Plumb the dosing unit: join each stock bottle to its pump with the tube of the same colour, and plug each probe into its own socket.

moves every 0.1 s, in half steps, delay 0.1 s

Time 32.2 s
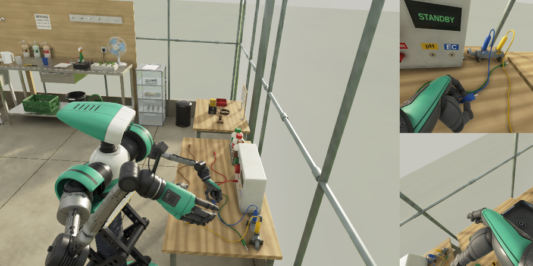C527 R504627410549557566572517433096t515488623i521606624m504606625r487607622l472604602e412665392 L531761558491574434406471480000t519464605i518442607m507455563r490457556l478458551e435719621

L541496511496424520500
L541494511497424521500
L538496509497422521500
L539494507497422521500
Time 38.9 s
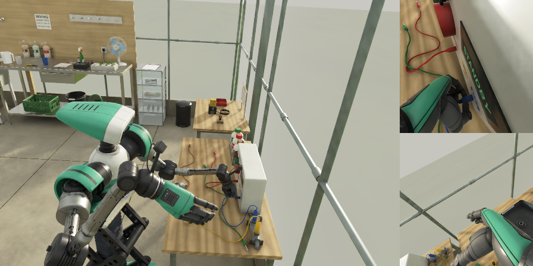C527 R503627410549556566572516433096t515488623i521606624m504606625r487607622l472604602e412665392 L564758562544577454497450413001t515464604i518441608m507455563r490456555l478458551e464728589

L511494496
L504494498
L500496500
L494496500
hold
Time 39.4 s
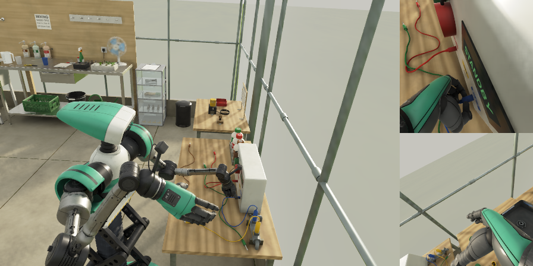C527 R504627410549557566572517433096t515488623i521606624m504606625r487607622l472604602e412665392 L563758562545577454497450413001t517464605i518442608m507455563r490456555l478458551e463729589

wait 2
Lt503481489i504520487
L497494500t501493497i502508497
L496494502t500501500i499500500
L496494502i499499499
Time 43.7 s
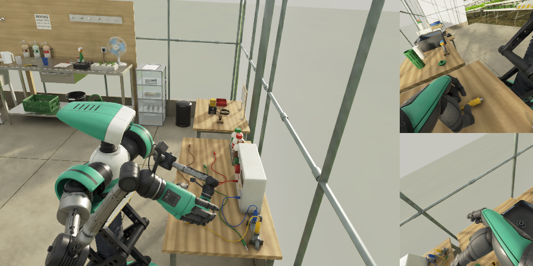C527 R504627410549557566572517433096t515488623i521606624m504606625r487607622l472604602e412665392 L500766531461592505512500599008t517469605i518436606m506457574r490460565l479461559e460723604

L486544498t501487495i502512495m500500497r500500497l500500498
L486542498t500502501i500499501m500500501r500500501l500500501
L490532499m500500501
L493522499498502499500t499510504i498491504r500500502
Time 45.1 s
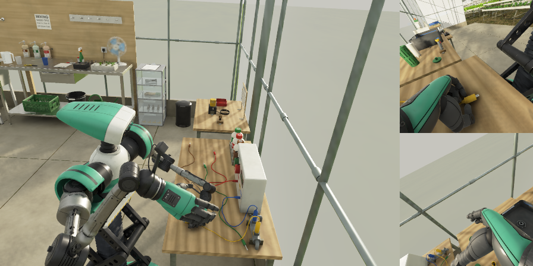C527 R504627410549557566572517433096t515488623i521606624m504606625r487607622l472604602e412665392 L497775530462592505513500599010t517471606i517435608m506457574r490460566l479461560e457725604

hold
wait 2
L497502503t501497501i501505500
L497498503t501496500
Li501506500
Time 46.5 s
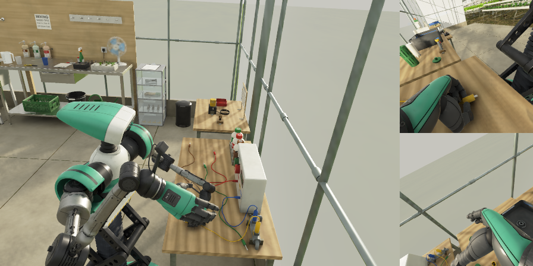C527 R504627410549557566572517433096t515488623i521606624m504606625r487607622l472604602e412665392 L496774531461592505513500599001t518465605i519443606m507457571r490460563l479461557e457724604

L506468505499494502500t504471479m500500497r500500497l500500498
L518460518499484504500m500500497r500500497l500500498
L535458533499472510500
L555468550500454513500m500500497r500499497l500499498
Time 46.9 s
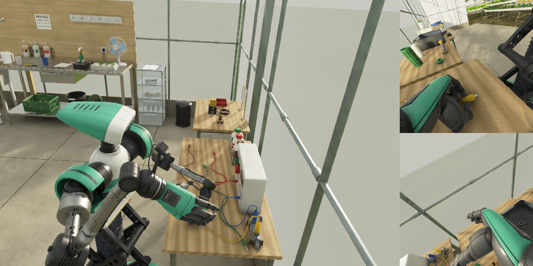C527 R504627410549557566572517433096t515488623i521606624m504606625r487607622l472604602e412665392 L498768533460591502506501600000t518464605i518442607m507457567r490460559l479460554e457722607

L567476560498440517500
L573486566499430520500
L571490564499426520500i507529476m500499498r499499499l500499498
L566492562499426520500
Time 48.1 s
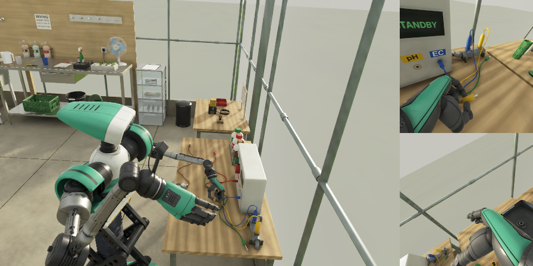C527 R504627410549557566572517433096t515488623i521606624m504606625r487607622l472604602e412665392 L532761562473574438404479518001t518464605i519442607m507455562r490457556l478459551e441715623

L531494532499424520500e480502504
L529496530497424521500
L529494530497424521500
L529496528499424523500
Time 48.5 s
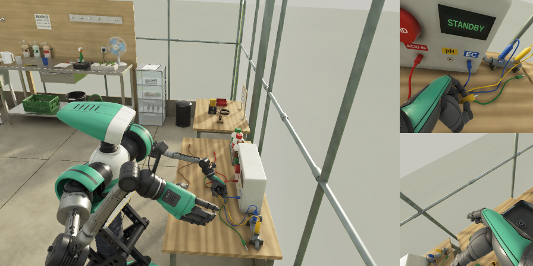C527 R504627410549557566572517433096t515488623i521606624m504606625r487607622l472604602e412665392 L539760568498571430412466468001t518464605i519442607m507455562r490457556l478459551e437717623

L529496528499424523500
L527496526499424523500
L526494525499424520500
L527494521499426520500
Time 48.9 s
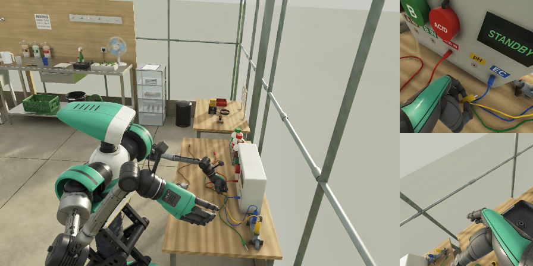C527 R504627410549557566572517433096t515488623i521606624m504606625r487607622l472604602e412665392 L545760574523572435445454430001t518464605i519442607m507455562r490457556l478459551e441722617

L528496519499430520500
L530496518498440517500
L528498514500454513500
L525498508501472508500
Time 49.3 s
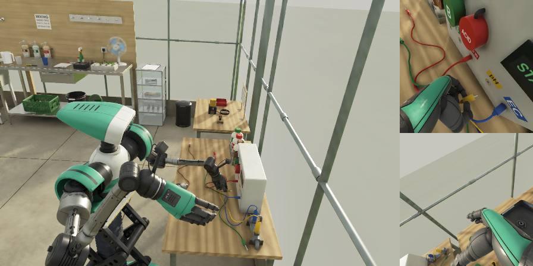C527 R504627410549557566572517433096t515488623i521606624m504606625r487607622l472604602e412665392 L551759578539575447483450415001t518464605i519442607m507455562r490457556l478459551e448725610

L519500503500486506500
L511498502500494503500
L506500500
hold
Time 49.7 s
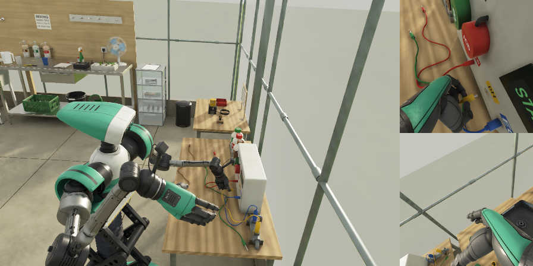C527 R504627410549557566572517433096t515488623i521606624m504606625r487607622l472604602e412665392 L555759579543577453497450414001t518464605i519442607m507455562r490457556l478459551e454725606

hold
L500498500
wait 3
L503500500
L507500501
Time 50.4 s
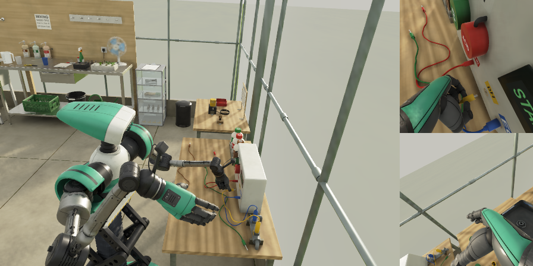C527 R504627410549557566572517433096t515488623i521606624m504606625r487607622l472604602e412665392 L555759579543577453497450414001t518464605i519442607m507455562r490457556l478459551e454725606

L514498499
L520498499
L518498497
L511500499
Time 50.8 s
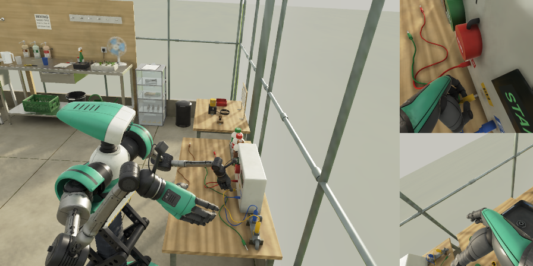C527 R504627410549557566572517433096t515488623i521606624m504606625r487607622l472604602e412665392 L558758579543577453497450414001t518464605i519442607m507455562r490457556l478459551e456725605

hold
hold
L500498500
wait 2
L503500500
L506502500
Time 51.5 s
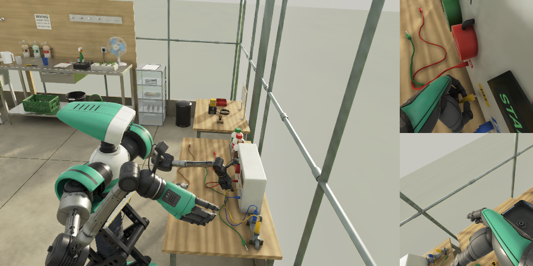C527 R504627410549557566572517433096t515488623i521606624m504606625r487607622l472604602e412665392 L559758579543577453497450414001t518464605i519442607m507455562r490457556l478459551e458724604

L510502498
L511500499
L511498499
L511500499
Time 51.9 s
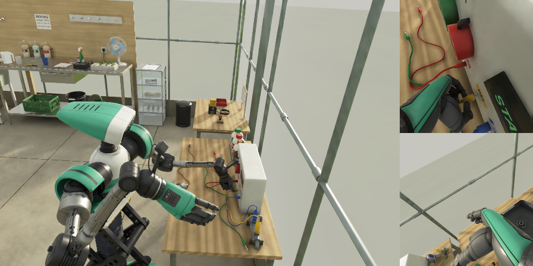C527 R504627410549557566572517433096t515488623i521606624m504606625r487607622l472604602e412665392 L561759579543577453497450414001t518464605i519442607m507455562r490457556l478459551e459724603

L511498499
hold
L497498500
L497500500
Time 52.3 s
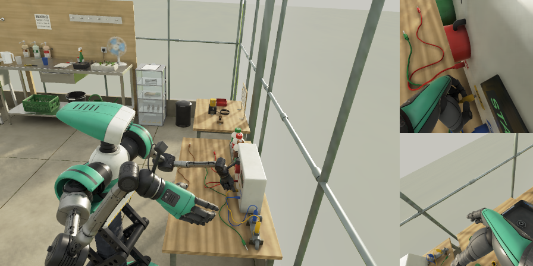C527 R503627410549557566572517433096t515488623i521606624m504606625r487607622l472604602e412665392 L562759579543577453497450414001t517464605i518441607m507455562r490457556l478459551e460724602

hold
hold
hold
hold
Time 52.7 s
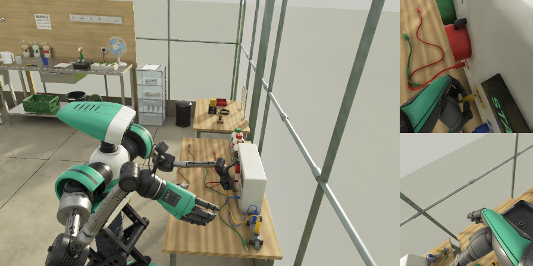C527 R504627410549557566572517433096t515488623i521606624m504606625r487607622l472604602e412665392 L562759579543577453497450414001t517464605i518441607m507455562r490457556l478459551e460724602

L504494498501500498500t505474479i507528477
L507492498500498497500t505474481i507528479
L513488498t505475481i507527479
L515488497500498497500t504476482i506527480
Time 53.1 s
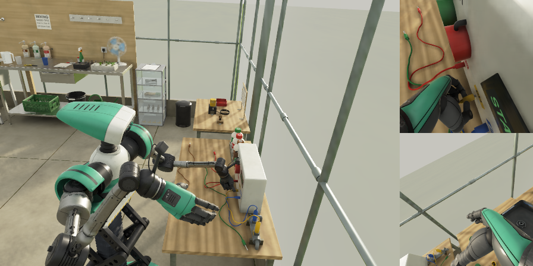C527 R504627410549557566572517433096t515488623i521606624m504606625r487607622l472604602e412665392 L562759579544577454497450414001t518464605i518441608m507455562r490457556l478459551e460724602

L518490497
L520492496500500497500
L520492496
L524492494
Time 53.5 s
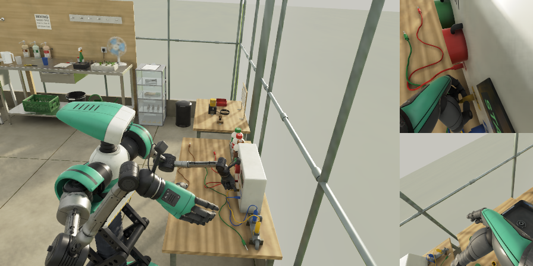C527 R503627410549556566572516433096t515488623i521606624m504606625r487607622l472604602e412665392 L564758579544577454498450413001t517463605i518441608m507455562r490457556l478459551e462724601

hold
Lt505477484i506527480
hold
hold
hold
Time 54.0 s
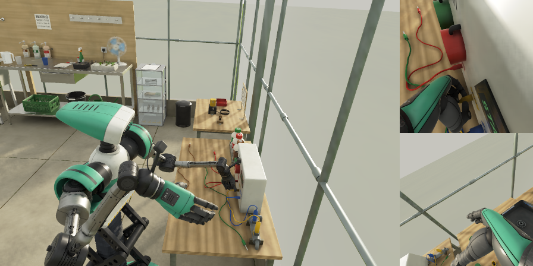C527 R503627410549556566572516433096t515488623i521606624m504606625r487607622l472604602e412665392 L565758579544577454498450413000t515463604i518440608m507455562r490457556l478459551e462723600

L511494496
L505496497
L498496499
L496496499
L496496499
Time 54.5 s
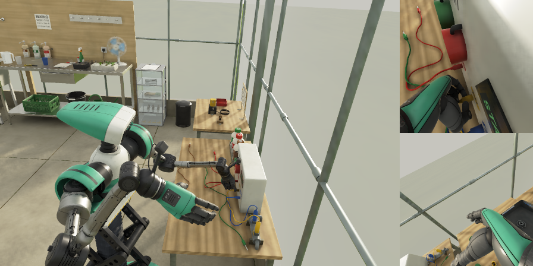C527 R504627410549557566572517433096t515488623i521606624m504606625r487607622l472604602e412665392 L564758579545577454497450414001t516463605i518440608m507455562r490457556l478459551e461724601

hold
hold
Lt503482489i504522486
L497494500t501493496i501509496
Lt500501500i499500500
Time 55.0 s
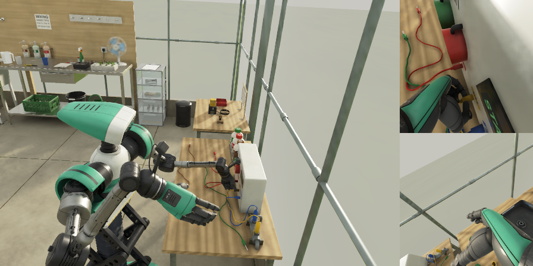C527 R504627410549557566572517433096t515488623i521606624m504606625r487607622l472604602e412665392 L564758579545577454497450414001t516463605i519440609m507455562r490457556l478459551e461724601

L496494499t500501500i500499500
L494494500t500502499i500499499
L495492503501500498500t500502500i500499499
L488484505501502498500t500506501i500496498m500501502r500501501l500501501
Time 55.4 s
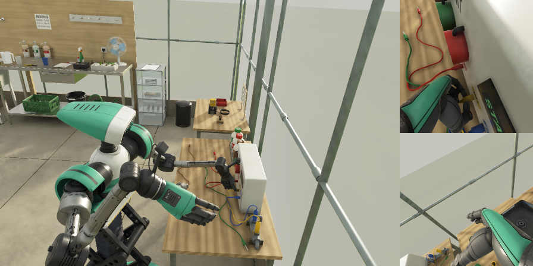C527 R504627410549557566572517433096t515488623i521606624m504606625r487607622l472604602e412665392 L563757579545577454497450414004t516465605i518438609m507455562r490457556l478459551e460724602

L480476504501504498500t500511501i499490498m500501506r500500503
L467468493504514498500t499515503i498485499r500501505l500501504
L457464473508526497500t499517506i498484505m500500506r500503505l501501504
L448466444514540496500t497516512i498484514m500500506r500502506l501501506e477494530
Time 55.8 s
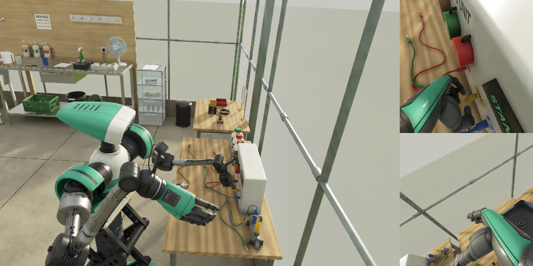C527 R504627410549557566572517433096t515488623i521606624m504606625r487607622l472604602e412665392 L559752578543577453491452413023t516479607i516425608m507456568r490458560l478460553e456724606

L444472418518550494500t499516515i499485517e483492525
L447482396519560493500t502518512i500484511m500501504r500499503l500500504
L452486384521566491500t504518506i501485503r500500502l500500502
L460494378522570493500t501513501i500488499
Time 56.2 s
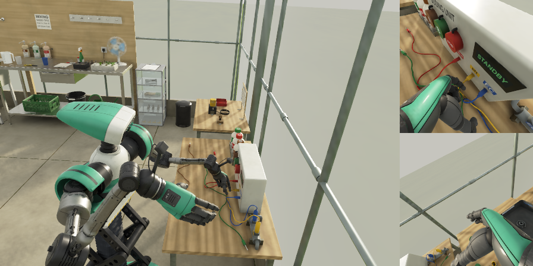C527 R504627410549557566572517433096t515488623i521606624m504606625r487607622l472604602e412665392 L549747564531581450463462415052t515498623i515406625m507456573r490459565l479461558e454723609

L467498373523572491500t498508499
L476504371523572491500t498504499
L483508369522572490500
L495514369521572491500e550496448
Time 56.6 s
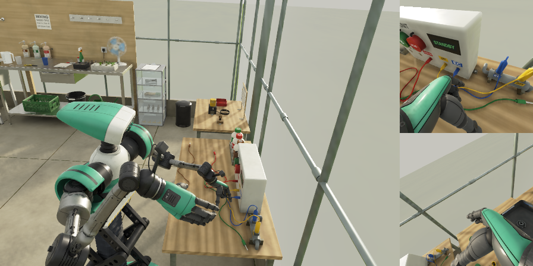C527 R504627410549557566572517433096t515488623i521606624m504606625r487607622l472604602e412665392 L541747536509588454421479443072t515512623i515394623m507457574r490460566l478461559e461723603

L502518369522570493500e555494439
L512524379521566491500e553492432
L520528391518558492500
L531528415514544493500
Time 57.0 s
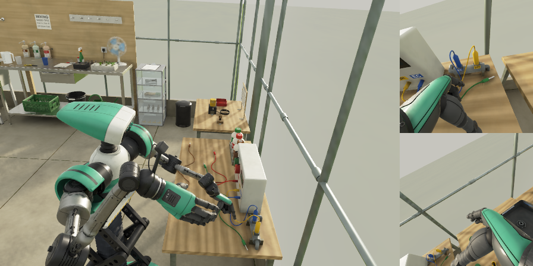C527 R504627410549557566572517433096t515488623i521606624m504606625r487607622l472604602e412665392 L541751514496594465403488479072t515513623i515394623m507457574r490460566l478461559e469722594

L534526439510532495500
L533522465504518498500
L527516484501508498500
L521510497
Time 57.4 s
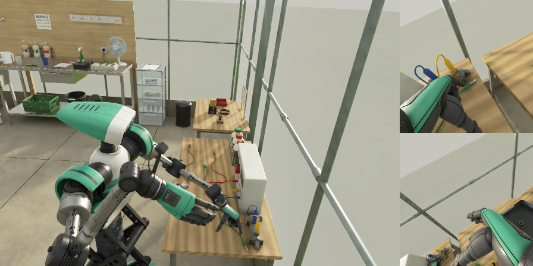C527 R504627410549557566572517433096t515488623i521606624m504606625r487607622l472604602e412665392 L547756501491596475400491504072t515512623i515394623m507457574r490460566l478461559e476720582

L511504499
L504502501
L502500501
hold
hold
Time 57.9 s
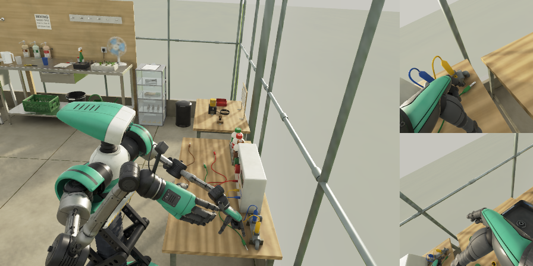C527 R504627410549557566572517433096t515488623i521606624m504606625r487607622l472604602e412665392 L549758500491596475400492504072t515512623i515394623m507457574r490460566l478461559e476720581

hold
L504504501
L510510501
L521520500499500502500
L527530499
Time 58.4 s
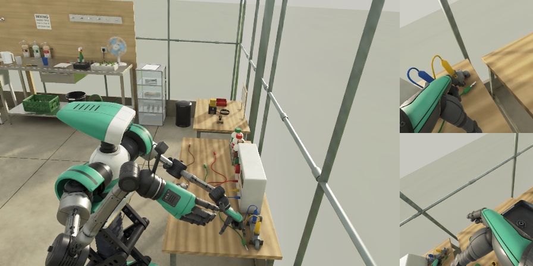C527 R504627410549557566572517433096t515488623i521606624m504606625r487607622l472604602e412665392 L551760500491596474400492504072t515512623i515394623m507457574r490460566l478461559e477720580

L526536501
L516534500
L507530501500500500500
L500526500
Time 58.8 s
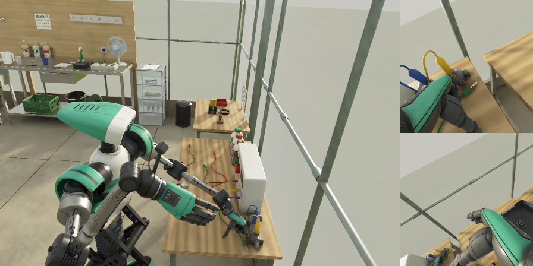C527 R504627410549557566572517433096t515488623i521606624m504606625r487607622l472604602e412665392 L555766500490596474400491504072t515512623i515394623m507457574r490460566l478461559e477720578

L499520502
L500512500
hold
hold
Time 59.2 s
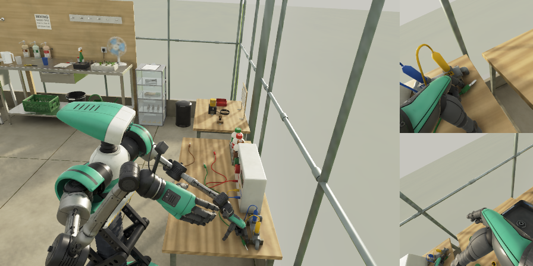C527 R504627410549557566572517433096t515488623i521606624m504606625r487607622l472604602e412665392 L555769500490596474400491504072t515512623i515394623m507457574r490460566l478461559e476721577

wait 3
L496498502t500493502i500505502
L490498502t500487502i500511502
L480498501t500487501i500511501
L470498501t500490500i500512498
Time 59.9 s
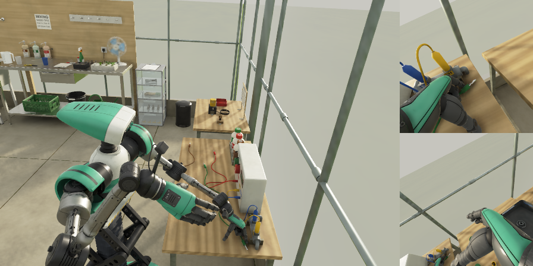C527 R504627410549557566572517433096t515488623i521606624m504606625r487607622l472604602e412665392 L554769501490596474400491504060t515505625i515402626m507457574r490460566l478461559e476721578

L465500501i500511492
L463500503i501513484
L466494502t500500497i501511485e491502519
L472486499t500496493i501510490
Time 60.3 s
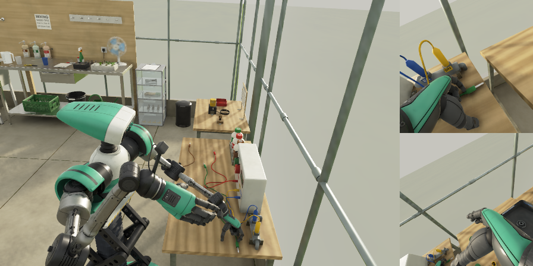C527 R504627410549557566572517433096t515488623i521606624m504606625r487607622l472604602e412665392 L548769501491596474400491504044t515496625i515417617m507457574r490460566l478461559e473723581

L485474503500496500500t500490486i501510497
L499468504498490499500t501489484
L513472506494482495500t501489488i501505500
L522488508491474492500t501490494i500503500
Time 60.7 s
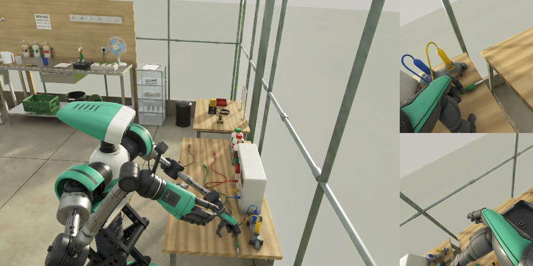C527 R504627410549557566572517433096t515488623i521606624m504606625r487607622l472604602e412665392 L545764502493596473400492499027t516485610i517430608m507457574r490460566l478461559e472723583

L526500512489468491500t501490498i500502500
L526502512491468489500t500498499i501503499
L521502510492474491500t500492497i502512495m500500498r500500498l501500498
L513502506495482493500t500501500i500501500m500499500r500500501l501500500
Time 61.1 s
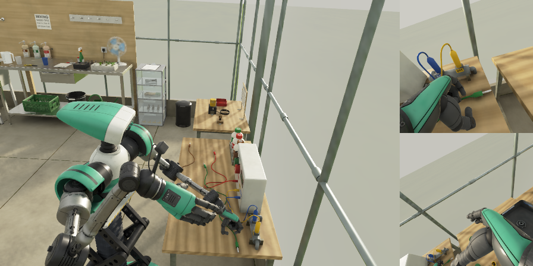C527 R504627410549557566572517433096t515488623i521606624m504606625r487607622l472604602e412665392 L551764503505594467402498479016t517476606i518434607m507457574r490460566l478461559e470725582

L507500504497490497500t500498500i499497501r500500501l500500501
Lt501500501r500500501
hold
hold
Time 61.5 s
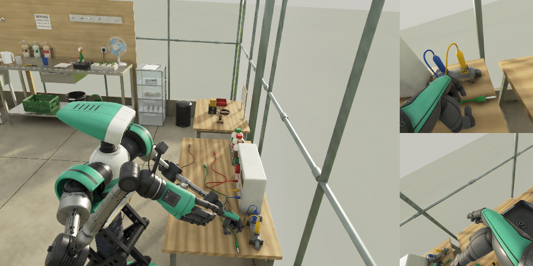C527 R504627410549557566572517433096t515488623i521606624m504606625r487607622l472604602e412665392 L552764504509593465404499473014t517473606i517433607m507456574r490460566l478461560e470726581

L503502497500504500500
L507506492500508500500t500493498i501507498m500500499r500500499l501500499
L513514485501518498500t500498500i500502500m500501500r500501500l501500500
L518522479500526497500t500493498i501506498m500500499r500500499l500500499
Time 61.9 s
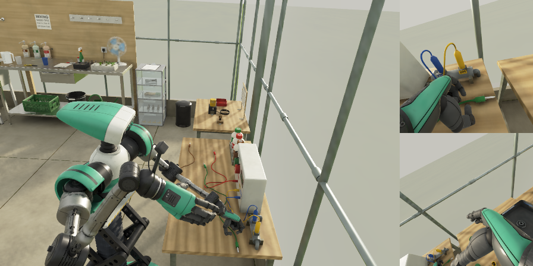C527 R504627410549557566572517433096t515488623i521606624m504606625r487607622l472604602e412665392 L553765502507593465402500479008t517469605i518437606m507456574r490460566l479461559e471725580

L521532476498528499500t500502501i500498501m500500501r500500501l500500501
L518536476500524500500
L510534479500516500500
L505530485
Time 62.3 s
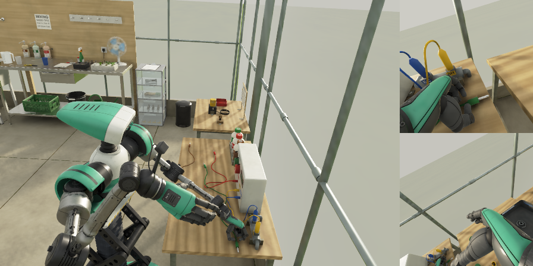C527 R504627410549557566572517433096t515488623i521606624m504606625r487607622l472604602e412665392 L556771498502593464400500494010t518470606i518436607m507456574r490460566l479461560e473724578

L501522493498502499500l500500499
L500514494
hold
hold
